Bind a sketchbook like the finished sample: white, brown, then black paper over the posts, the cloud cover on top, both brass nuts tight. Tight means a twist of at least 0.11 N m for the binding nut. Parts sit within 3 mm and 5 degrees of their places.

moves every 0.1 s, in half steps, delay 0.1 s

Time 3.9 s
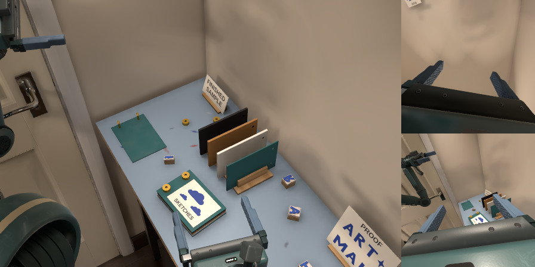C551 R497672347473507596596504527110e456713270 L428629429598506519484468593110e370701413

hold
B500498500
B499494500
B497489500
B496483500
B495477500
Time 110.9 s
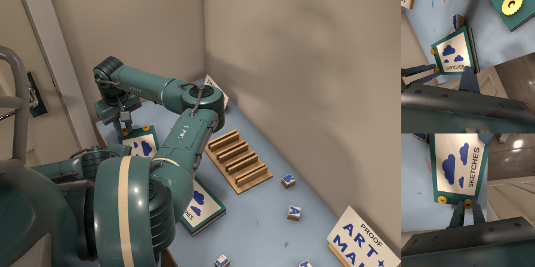C551 R437740449500600500421500439019e494671402 L444743419513582556477558422000e363704377

R500506504
R500508502
R500510500
hold
hold
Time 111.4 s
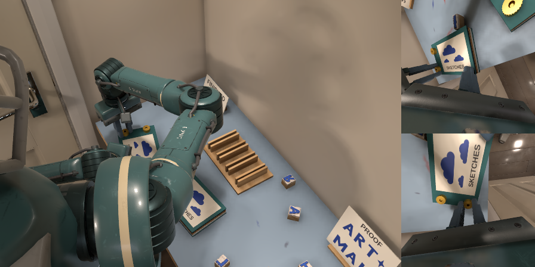C551 R437742449500600500421500439019e493671402 L444743419513582556477558422000e363704377

hold
R500506500500546500500
R500506500500594500500
R500506500500616500500
R500506500500616500500
R500506500500618500500
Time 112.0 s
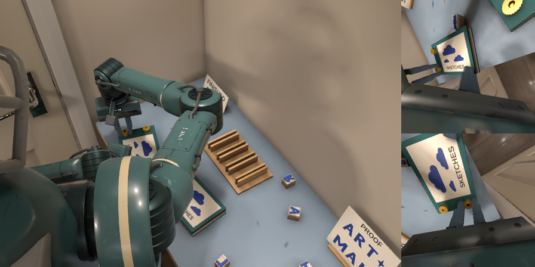C551 R437742449500600500401500487019e493672402 L444743419513582556477558422000e363704377

R500506500500618500500
R500506502500618500500
R500506502500618500500
R500506502500618500500
R500506502500618500500
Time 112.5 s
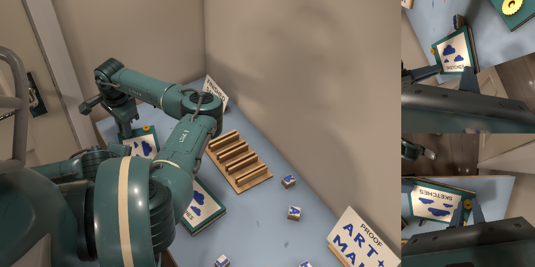C551 R437742449500600500439500579019e493674402 L444743419513581556477558422000e363704377

R500506502500618500500
R500506502500618500500
R500506502500618500500
R500506502500618500500
R500506502500618500500
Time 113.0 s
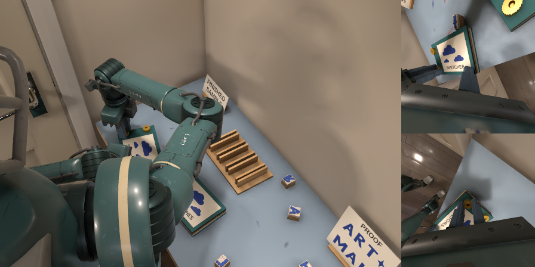C551 R437742449500600500539500592019e493677401 L444743419513581556477558422000e363704377

R500506502500618500500
R500506502500618500500
R500506502500618500500
R500506502500618500500
R502506500500618500500
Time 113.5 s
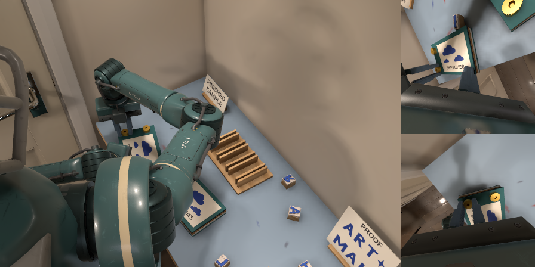C551 R437742449500600500599500512019e493680400 L444743419513581556477558422000e363704377

R502506500500618500500
R502506500498618500500
R502506500498618500500
R502506500500618500500
R502506500500618498500
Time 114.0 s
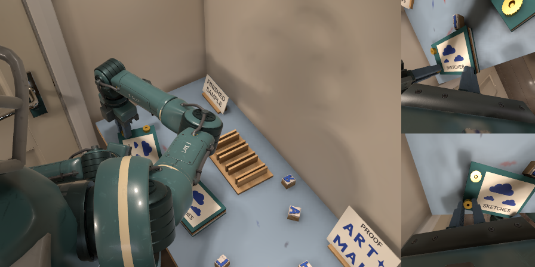C551 R436742449500600500560500420019e492684398 L444743419513582556477558422000e363704377

R502506500498618498500
R502506500498618500500
R502506500500612500500
R502506498498572498500
R502506498498528500500
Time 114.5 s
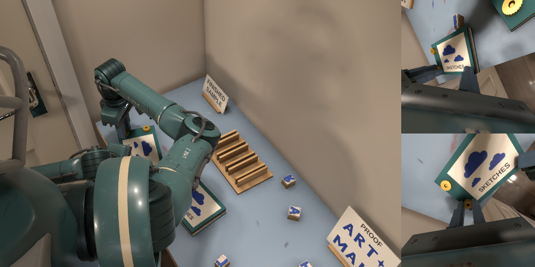C551 R436742450500600501461501408019e490688396 L444743419513582556477558422000e363704377

hold
hold
R502506498498502500510
R502506498498502500508
R500504500500500500500
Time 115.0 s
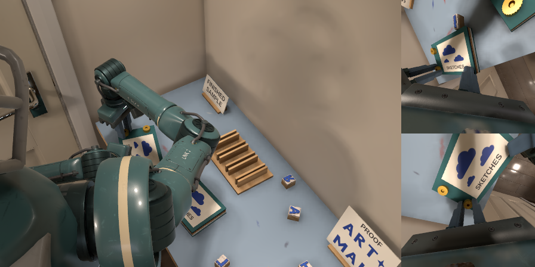C551 R437742449500600500450500413024e490689396 L444743419513582556477558422000e363704377

hold
R500500500500492500500
R500500500500450500500
R500500502500404500500
R500498502500382500500
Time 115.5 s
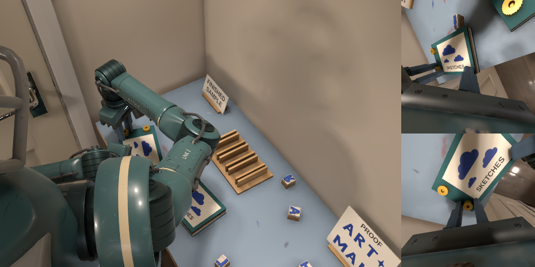C551 R437743449500600500462500407027e490688396 L444743419513582556477558422000e363704377

R500498502500378500500
R500500500500376502500
R500500500500376502500
R500500500500376500500
R500500502500376500500
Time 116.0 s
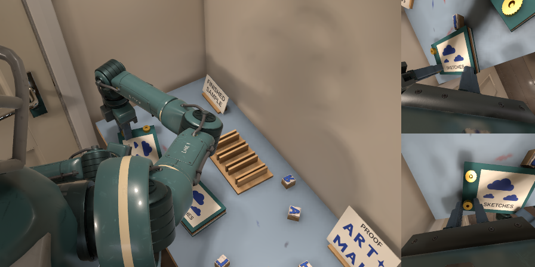C551 R437743449500600500565500424027e492683398 L444743419513582556477558422000e363704377

R500500502500376500500
R500500502500376502500
R500500500500376500500
R500500500500376500500
R500500500500376500500
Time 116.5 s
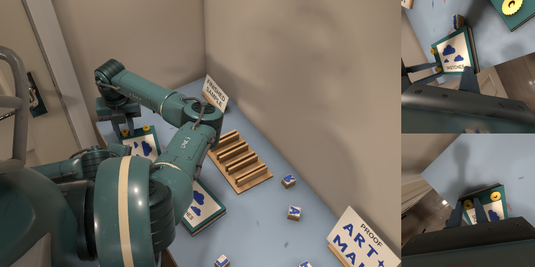C551 R437743449500600500597500526027e493679400 L444743419513582556477558422000e363704377

R500500500498376500500
R500498502500376502500
R500500500500376502500
R500500500500376500500
R498500502500376500500
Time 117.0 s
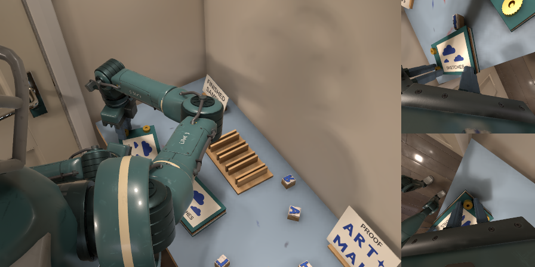C551 R437742449500600500519500598027e493676401 L444743419513582556477558422000e363704377

R498500502500376500500
R500500500500376500500
R500500500500376500500
R500500500500376500500
R502500500500376500500
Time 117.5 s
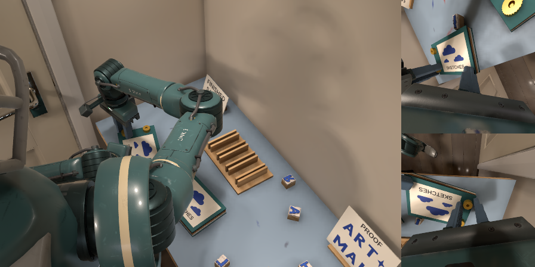C551 R436742449500600500420500559027e493673402 L444743419513582556477558422000e363704377

R500500500498376500500
R500500500498376500500
R500500502500384500483
R500500500500426500500
R500500500500472500500
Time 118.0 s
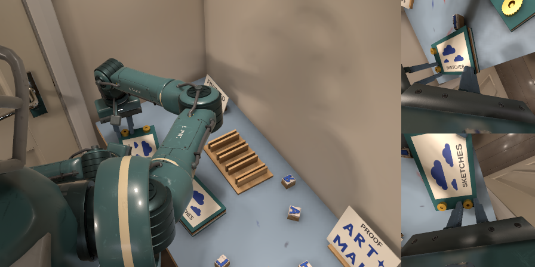C551 R437742449500600500411500455021e493671403 L444743419513582556477558422000e363704377

hold
R500500500500508500500
R500502500500550500500
R500502500500596500500
R500502500500618500500
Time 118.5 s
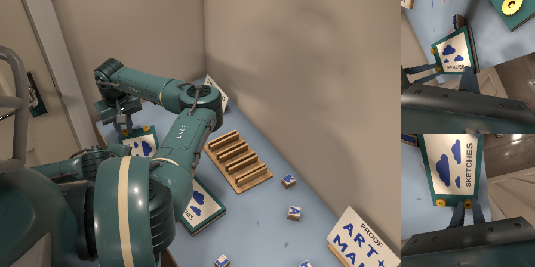C551 R437742449500600500410500456019e493671403 L444743419513582556477558422000e363704377

R500502500500622500500
R500502500500624500500
R500502500500624500500
R500502500500624500500
R498502500500624500500
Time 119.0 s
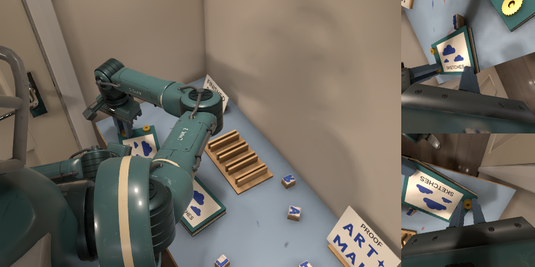C551 R437742449500600500420500560019e493673402 L444743419513582556477558422000e363704377

R498502500500624500500
R498502500500624500500
R498502500500624500500
R498502500500624500500
R498502500498624500500
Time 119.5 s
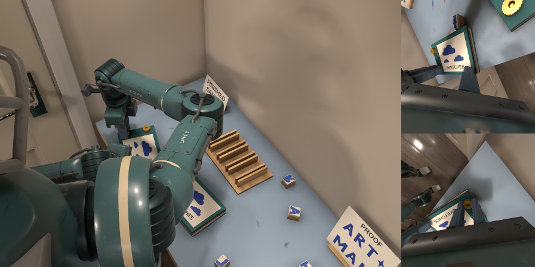C551 R437742449500600500519500598019e493675401 L444743419513582556477558422000e363704377

R498502502498624500500
R500502502500624500500
R500502502500624500500
R500502502500624500500e497520492
R500502502500624500500
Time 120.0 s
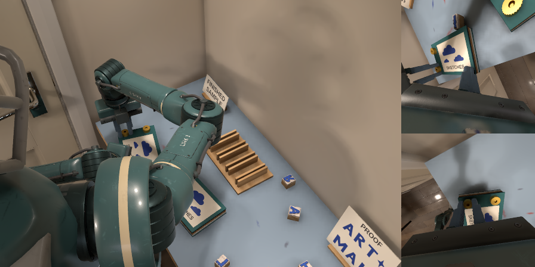C551 R437742449500600500597500525019e493678400 L444743419513582556477558422000e363704377

R500502502500624498500
R500502502500626498500
R502504502500626500500
R502504502500624500500
R502504500500624498500
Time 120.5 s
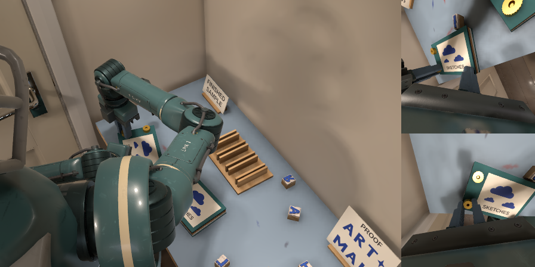C551 R436742449500600500565500424019e492683398 L444743419513582556477558422000e363704377

R502504500500624498500
R502504500498624498500
R502504500498616500500
R502504500498574500500
hold
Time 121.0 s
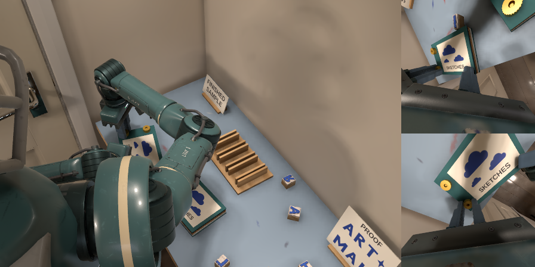C551 R436742450500600501461500408019e490687397 L444743419513582556477558422000e363704377

R502504498498504500500
hold
hold
R502504498498500498510
R502504498498500498508
hold
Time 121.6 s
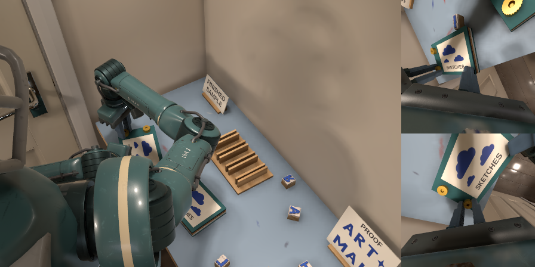C551 R436742450500600500449500414021e490688397 L444743419513582556477558422000e363704377

hold
R500500502500490502500
R500500502500450502500
R500500500500406500500
R500498500500382500500
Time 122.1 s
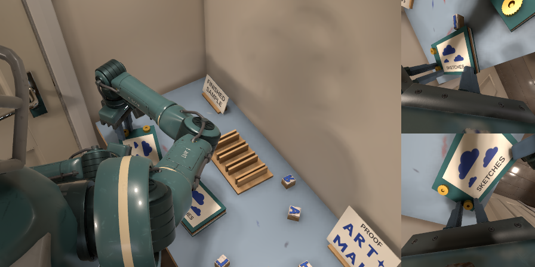C551 R437743449500600500462500407027e490687397 L444743419513582556477558422000e363704377

R500500500500376502500
R500500502500376502500
R500500500500376500500
R500500502500376500500
R500500500500376500500
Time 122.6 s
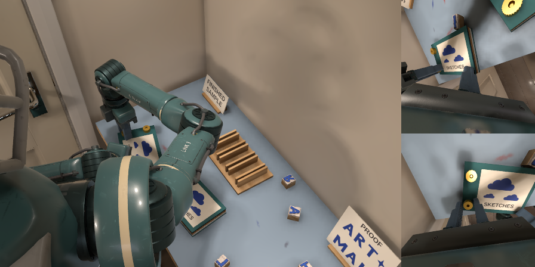C551 R437743450500600500565500424027e492683399 L444743419513582556477558422000e363704377

R500500502500376502500
R500500500500376502500
R500500500500376500500
R500500500500376500500
R500500500500376500500
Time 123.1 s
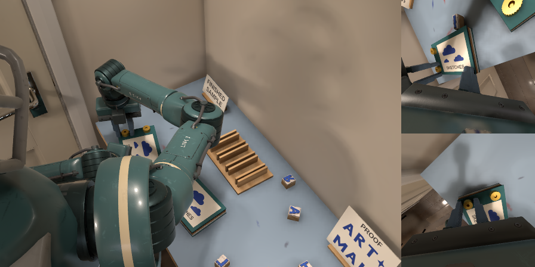C551 R437743449500600500597500526027e493679400 L444743419513582556477558422000e363704377

R500500502500376502500
R500500502500376502500
R500500500500376500500
R500500500500376500500
R498500500500376500500
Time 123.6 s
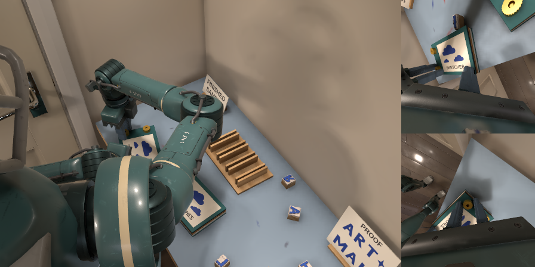C551 R437743449500600500519500598027e493675401 L444743419513582556477558422000e363704377

R500502502500376500500
R500500500500376500500
R500500500500376500500
R500500500500376500500
R500500502500376500500
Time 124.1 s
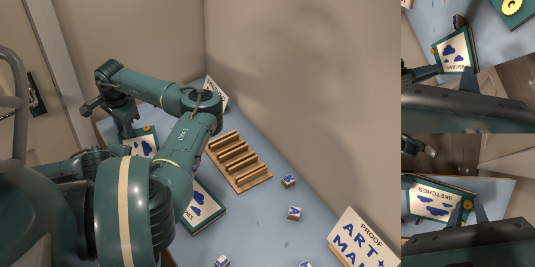C551 R437743449500600500419500559027e493673402 L444743419513582556477558422000e363704377

R500500502500376500500
R500500500500376500500
R500500500498384500483
R500500500498426500500
R500502500500472500500
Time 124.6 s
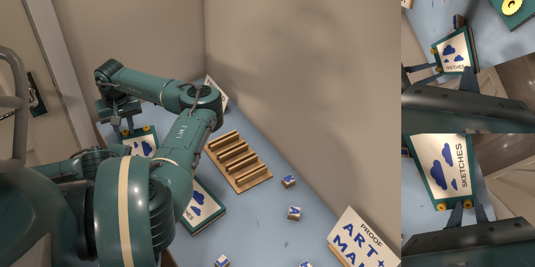C551 R437743449500600500411500455027e493670403 L444743419513582556477558422000e363704377

hold
R500502500500508500500
R500502500500550500500
R500502500500596500500
R500502500500618500500
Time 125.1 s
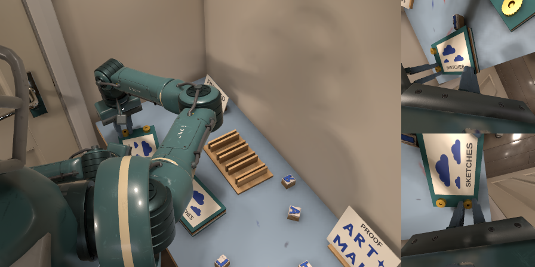C551 R437743449500600500410500456019e493671403 L444743419513582556477558422000e363704377

R500502500500622500500
R500502500500624500500
R500502500500624500500
R500502500500624500500
R500502500498624500500
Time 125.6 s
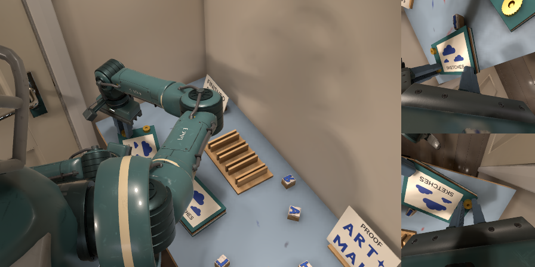C551 R437743449500600500420500560019e493673402 L444743419513582556477558422000e363704377

R498502500498624500500
R498502500500624500500
R498502500500624500500
R500502500498624500500
R500502502498624500500e496518494
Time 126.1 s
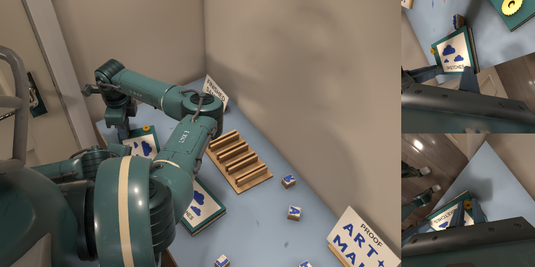C551 R437743449500600500519500598019e493675401 L444743419513582556477558422000e363704377

R500502502498624498500
R500502502500624498500
R500502502500624500500
R500502502500624500500
R500502502500624500500
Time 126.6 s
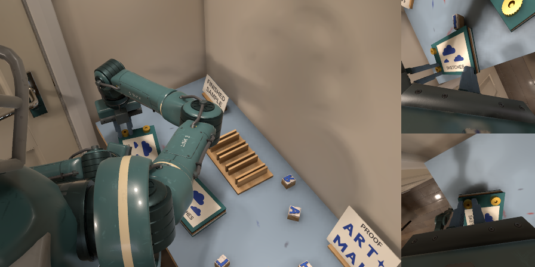C551 R437743449500600500597500525019e493679400 L444743419513582556477558422000e363704377

R500502502500626498500
R502504502500626498500
R502504502500624498500
R502504502500624498500
R502504500500624498500
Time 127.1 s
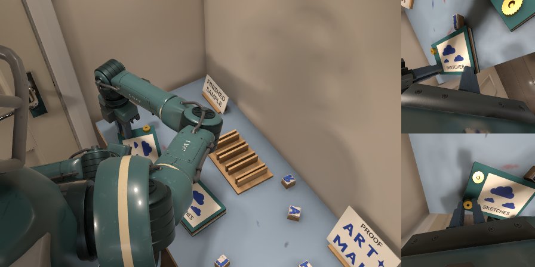C551 R436743449500600500565500424019e492683399 L444743419513582556477558422000e363704377

R502504500500624498500
R502504500500624498500
R502504500498616498500
R502504500498574498500
hold
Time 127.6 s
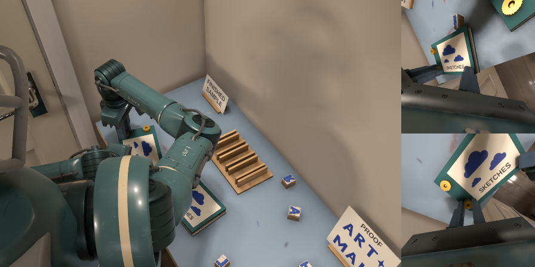C551 R436743450500600500461500408019e490687397 L444743419513582556477558422000e363704377

R502504498500504500500
hold
hold
R502504498498500500510
R502504500498500500508
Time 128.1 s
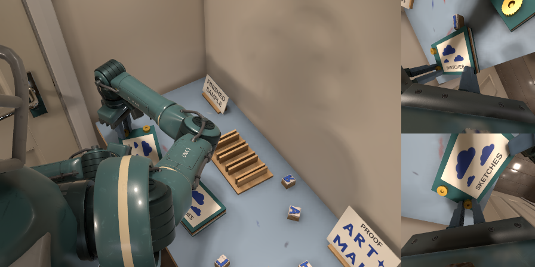C551 R436743450500600501450500414019e490687397 L444743419513582556477558422000e363704377

hold
hold
R500500500500490500500
R500500500500450500500
R500500500500404500500
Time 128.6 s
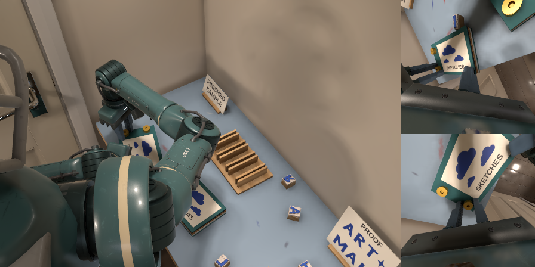C551 R437743449500600500451500413027e490687397 L444743419513582556477558422000e363704377

R500500500500382500500
R500500502500376500500
R500500502500376502500
R500500500500376502500
R500500500500376500500
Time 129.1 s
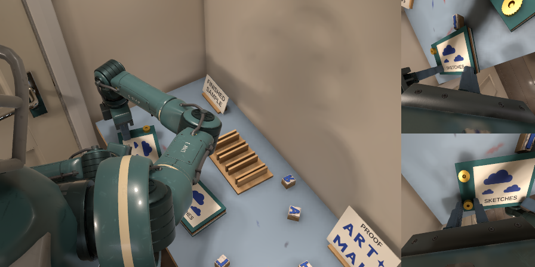C551 R436743449500600500547500412027e491683398 L444743419513582556477558422000e363704377

R500500500500376500500
R500500502500376502500
R500500500500376502500
R500500500500376500500
R500500500500376500500
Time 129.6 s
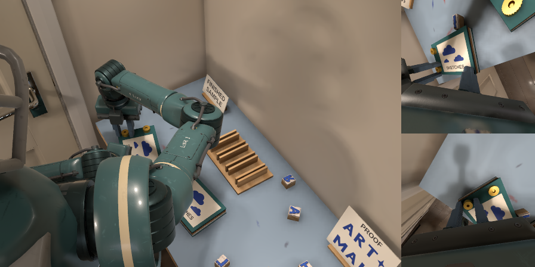C551 R437743449500600500600500504027e493679400 L444743419513582556477558422000e363704377

R500500502500376500500
R500500502500376502500
R500500500500376500500
R500500500500376500500
R500500502500376500500
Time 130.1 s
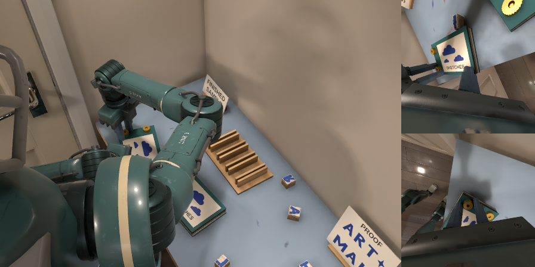C551 R437743449500600500540500592027e493676401 L444743419513582556477558422000e363704377

R500502500498376500500
R500500500500376500500
R498500500500376502500
R500500502500376502500
R500500502500376500500
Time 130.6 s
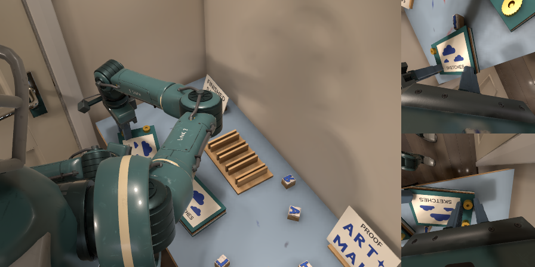C551 R436743449500600500435500576027e493673402 L444743419513582556477558422000e363704377

R500500500500376500500
R500500500500376500500
R500500500500376500500
R500500500500384500483
R500502500500426500500
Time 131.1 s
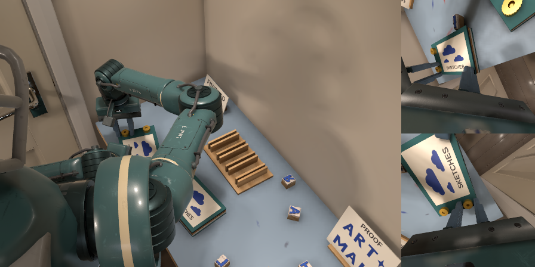C551 R437743449500600500403500474027e493671403 L444743419513582556477558422000e363704377

R500500500500472500500
hold
R500500502500508500500
R500500502500550500500
R500500502500596500500
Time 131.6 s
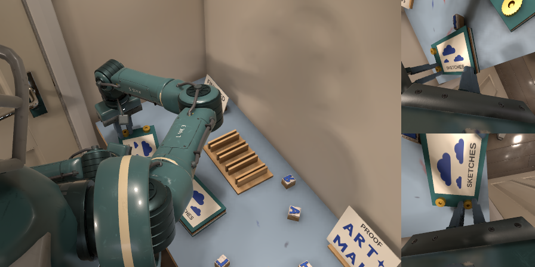C551 R437743449500600500416500446019e493670403 L444743419513582556477558422000e363704377

R500500500500620500500
R500500500500624500500
R500500500500624500500
R500500500500624500500
R500502500498624500500
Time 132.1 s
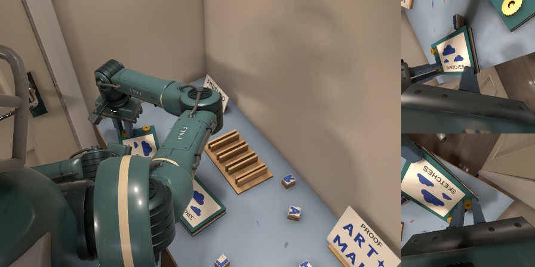C551 R437743449500600500409500541019e493672402 L444743419513582556477558422000e363704377

R500502500498624500500
R500502500500624500500
R500502500500624498500
R500502500498624498500
R500502500500624500500e498518496
